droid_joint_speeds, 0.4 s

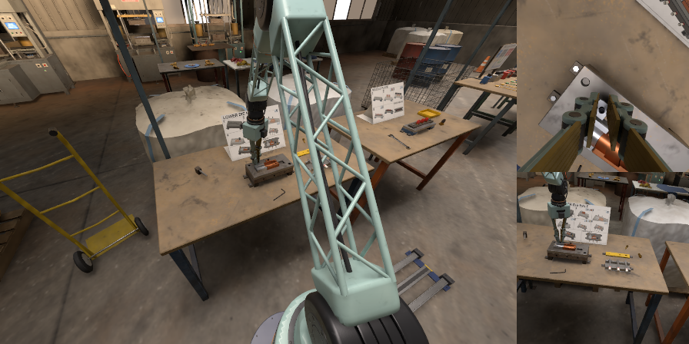R joints 12 45 97 0 38 -44, 827 -176 115, 0 0 -100, 52 -86 0, 15. Torso joints 189. Base. Camera 56 174 775, 67 -32 -67, -43 -90 0

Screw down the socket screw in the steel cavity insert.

[0.01, 0.01, -0.01, 0.00, 0.01, 0.94, 1.00, 0.000, 0.000, 0.000, 0.000]
